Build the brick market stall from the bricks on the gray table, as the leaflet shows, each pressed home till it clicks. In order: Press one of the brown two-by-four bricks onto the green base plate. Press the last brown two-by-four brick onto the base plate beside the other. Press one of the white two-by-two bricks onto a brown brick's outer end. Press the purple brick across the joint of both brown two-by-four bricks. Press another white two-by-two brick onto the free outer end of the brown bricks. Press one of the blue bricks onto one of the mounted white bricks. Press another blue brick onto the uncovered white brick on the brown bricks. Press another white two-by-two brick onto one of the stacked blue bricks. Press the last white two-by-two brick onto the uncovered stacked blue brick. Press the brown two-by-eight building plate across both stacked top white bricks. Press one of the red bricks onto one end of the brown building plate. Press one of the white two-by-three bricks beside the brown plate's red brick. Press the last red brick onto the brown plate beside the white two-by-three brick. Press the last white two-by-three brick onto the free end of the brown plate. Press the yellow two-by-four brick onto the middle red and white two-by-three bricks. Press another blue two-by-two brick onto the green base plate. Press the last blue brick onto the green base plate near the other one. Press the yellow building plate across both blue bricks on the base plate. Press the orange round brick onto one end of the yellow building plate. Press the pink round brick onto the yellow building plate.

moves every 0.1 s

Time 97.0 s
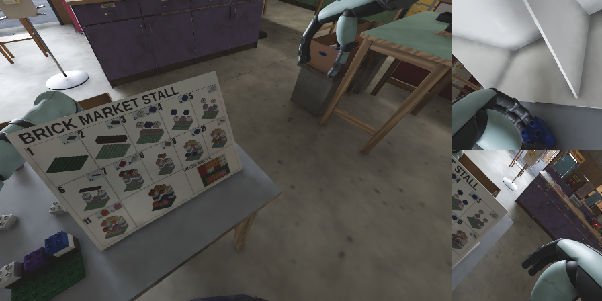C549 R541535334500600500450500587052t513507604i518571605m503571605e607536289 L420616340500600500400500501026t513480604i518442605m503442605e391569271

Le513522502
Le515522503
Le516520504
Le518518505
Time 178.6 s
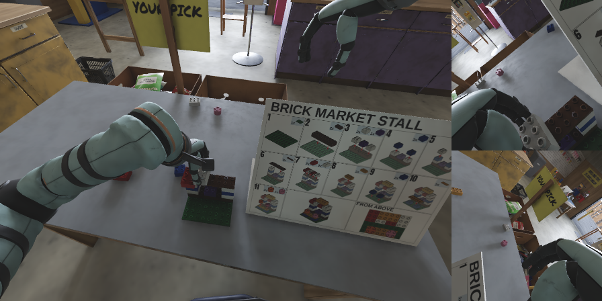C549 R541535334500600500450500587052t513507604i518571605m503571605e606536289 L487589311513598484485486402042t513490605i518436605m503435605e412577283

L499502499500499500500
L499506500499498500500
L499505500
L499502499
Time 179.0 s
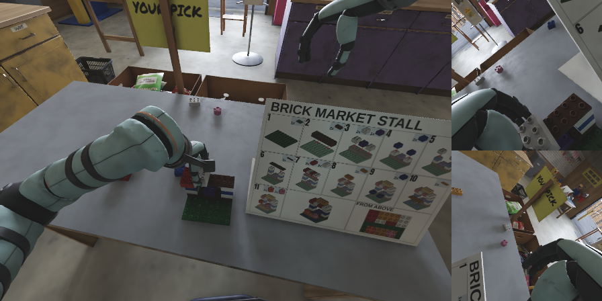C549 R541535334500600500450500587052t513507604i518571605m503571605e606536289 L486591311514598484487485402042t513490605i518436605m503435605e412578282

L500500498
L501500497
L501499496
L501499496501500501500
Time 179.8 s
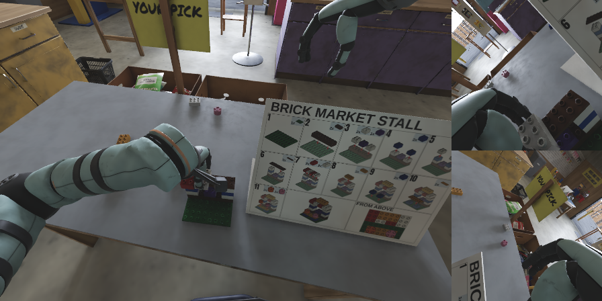C549 R541535334500600500450500587052t513507604i518571605m503571605e606536289 L488592309504600494488495401042t513490605i518436605m503435605e414575285

L501503497505500505500
L501506498
L500508498e502514495
L500511498
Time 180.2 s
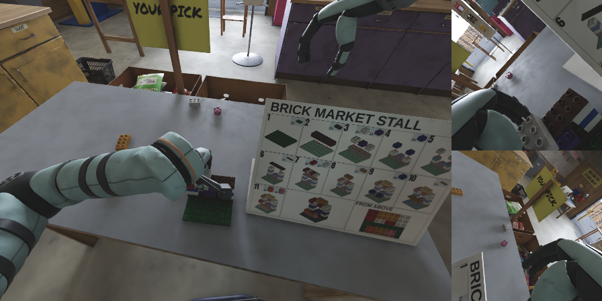C549 R541535334500600500450500587052t513507604i518571605m503571605e606536290 L488593310499600500488500401042t513490604i518436605m503436605e415575286

hold
hold
hold
hold
L500503498t501485498i499509498m500505499
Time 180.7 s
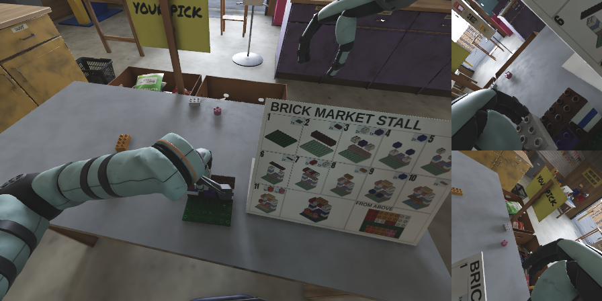C549 R541535334500600500450500587052t513507604i518571605m503571605e606536290 L488594310499600500488499401042t512490604i518436605m503436604e415576285

L500498499500500500500t501500500i500501500m500501500
L500498499t500501500i500499500m500499500
Lt500501500i500498500m500498500
Lt500501500i500498500m500497500
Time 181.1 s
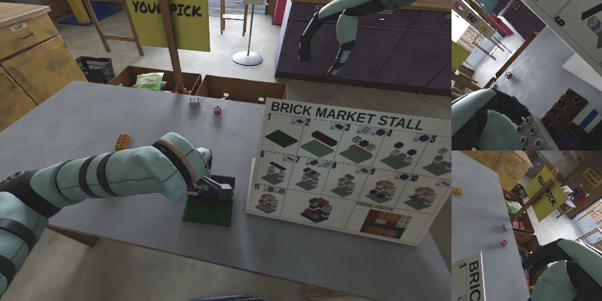C549 R541535334500600500450500587052t513507604i518571605m503571605e606535289 L488593309499600500488499401046t512493604i518435605m503434604e415574285

L499498498t500501500i500497500m500497500
L499496498500500499500t500506500i500492500m500492500
L498495498t500504500i500492500
hold
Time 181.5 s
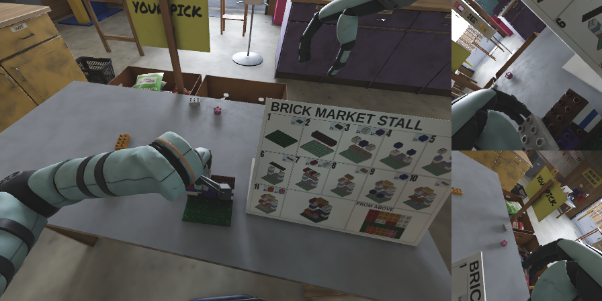C549 R541535334500600500450500587052t513507604i518571605m503571605e606535289 L488592309500600499488499401057t512497604i518427605m503427605e415574285

L499498498
Lt500499500
Lm501499500
Lt500496500i500504500m501503500
L500498499t500494500i500506500m501505500
L500498499501500500500t500494500i500506500m500505500
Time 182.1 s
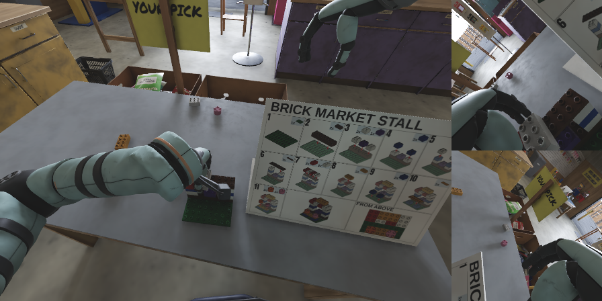C549 R541535334500600500450500587052t513507604i518571605m503571605e606535289 L488592309500600499488499401053t512494604i518429605m504428604e415574285

Lt500494500i500506500m500505500
Lt500495500i500505500m500504500
Lt501500500i500501500m500504500
Lm500499500
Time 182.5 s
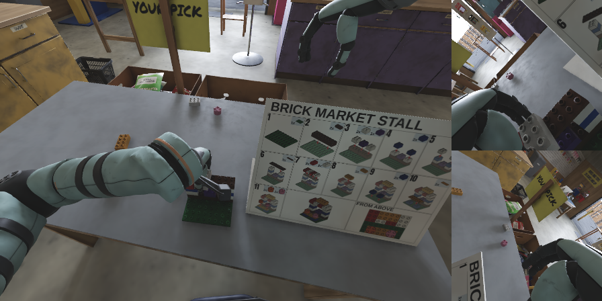C549 R541535334500600500450500587052t513507604i518571605m503571605e606535289 L488592309500600500488500401045t512491604i518433605m504432605e415574285

Lt501489499i500506499m500502500
Lt501478497i499513499m500505500
Lt501472494i499518497m500509499
L499497499m500509498
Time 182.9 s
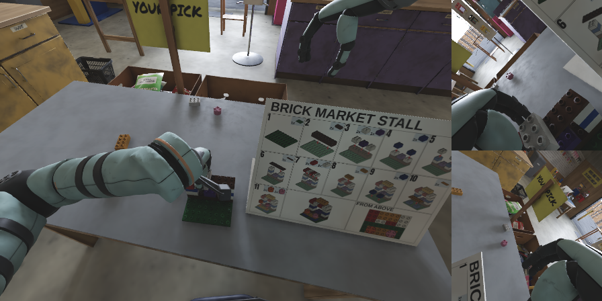C549 R541535334500600500450500587052t513507604i518571605m503571605e606535289 L488592309500600500488500401042t513488604i518434605m504433605e415574285

L499496499t502472494i500520496m500511498
L500494499
L500493499500500499500t502472493
L498494500497499497500
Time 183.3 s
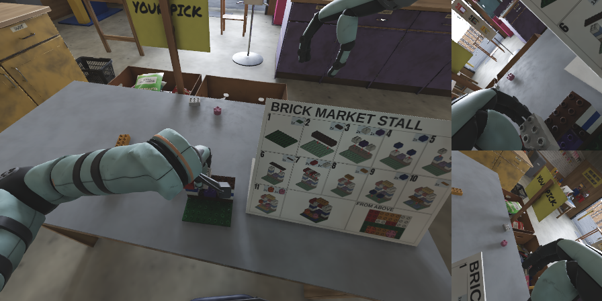C549 R541535334500600500450500587052t513507604i518571605m503571605e606535289 L488590309500600500488500401042t512489605i518435605m503434605e415572286

L496496500494499495500
L496497501493499493500
L496497502493499493500
L496498502494499494500e496511493
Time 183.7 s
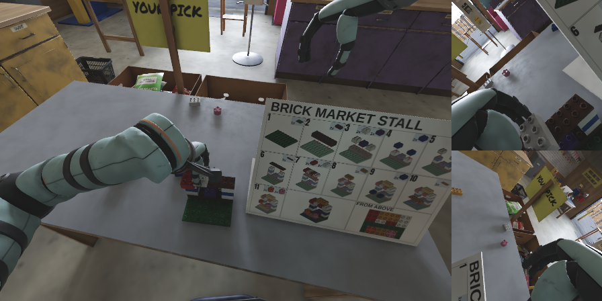C549 R541535334500600500450500587052t513507604i518571605m503571605e606535289 L487589310510599490489491401042t512489605i519435605m503434605e412574284

L497498501495499494500e497510494
L498498500
L499498499499499499500
hold
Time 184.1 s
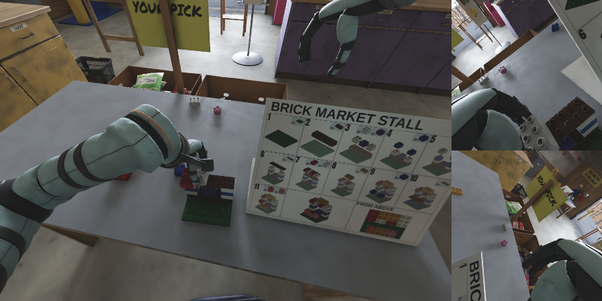C549 R541535334500600500450500587052t513507604i518571605m503571605e606535289 L486589310516598485490487401042t512489605i519435605m503434605e411576282

hold
L499502499500499501500
L498506499500498501500
L499505499
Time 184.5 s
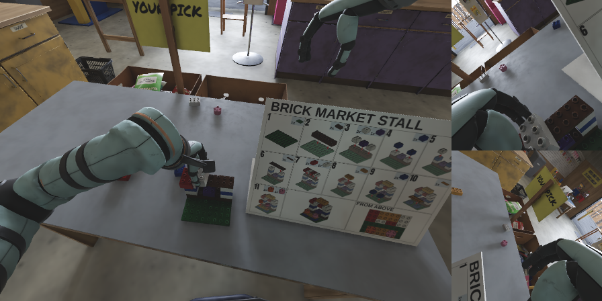C549 R541535334500600500450500587052t513507604i518571605m503571605e606535289 L486591310515598485492486401042t512489605i519435605m503434605e410576282

L499502499
L500500498
L501500497t503471493i498518496
L501500496
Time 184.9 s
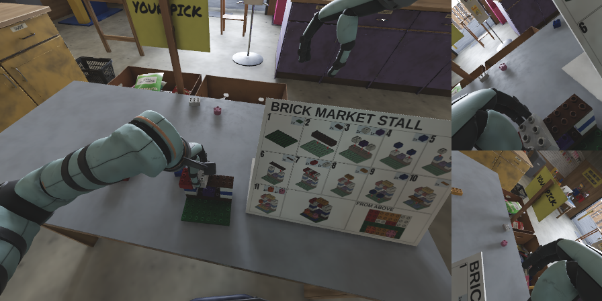C549 R541535334500600500450500587052t513507604i518571605m503571605e606535289 L486591310515598486492487401042t512489605i518435605m503434605e411577282

L502500496501500501500
L502500496504500504500e506501502
L503501495508501507500
L503501494509501509500
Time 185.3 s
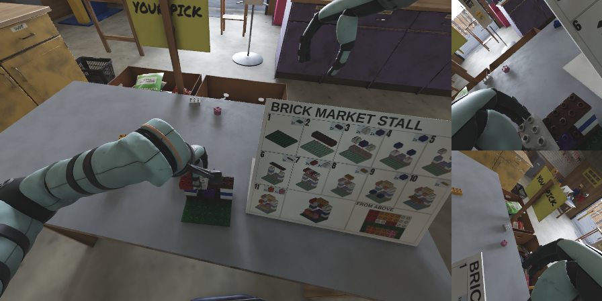C549 R541535334500600500450500587052t513507604i518571605m503571605e606536289 L487592309509599492492493401042t512489605i517435605m503434605e413576283

L503502495509501508500
L502504497505500505500
L500506498
L500509498
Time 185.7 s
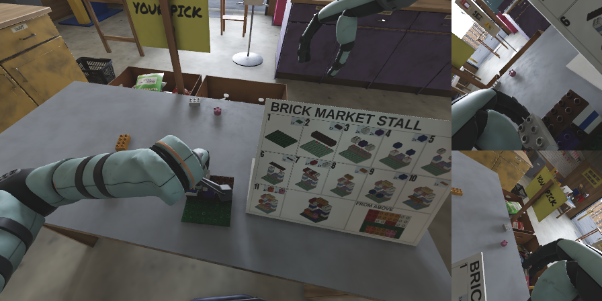C549 R541535334500600500450500587052t513507604i518571605m503571605e606536290 L487593309500600501492501400042t512488605i517435605m503434605e414573286

L500511498
L500511498
hold
hold
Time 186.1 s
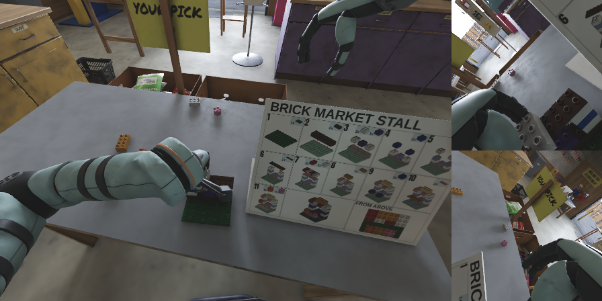C549 R541535334500600500450500587052t513507604i518571605m503571605e606536290 L487594309501600501492501400042t512488604i517435605m503434605e414575286

L500503498500500500500t502478496i500514498m500507499
L500498498t501493500i500505500m500502500
L499498499t500501500i500499500m500499500
Lt500501500i500499500
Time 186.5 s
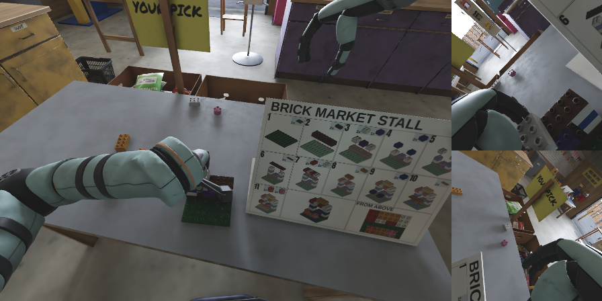C549 R541535334500600500450500587052t513507604i518571605m503571605e606536289 L487593308500600501492501400044t512490605i517434605m503433605e414573285

Lt500501500i500498500m500498500
L500498498t500501500i500498500m500498500
L499497498t500505500i500495500m500494500
L499495499499500500500t501507500i500492500m500493500
